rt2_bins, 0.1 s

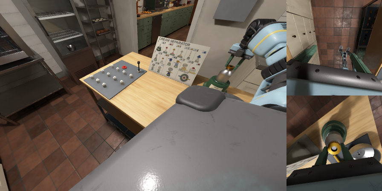R 197 -844 1047, -1 -1 -100, -99 11 1, 41. L 473 410 1160, 0 0 -100, 0 -100 0, 110. Base. Head -40 48. Camera 139 -51 1378, 51 -43 -74, -64 -77 0

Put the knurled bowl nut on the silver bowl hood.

0 128 128 128 127 127 97 170 128 128 128 128 128 128 0 128 128 128 128 128
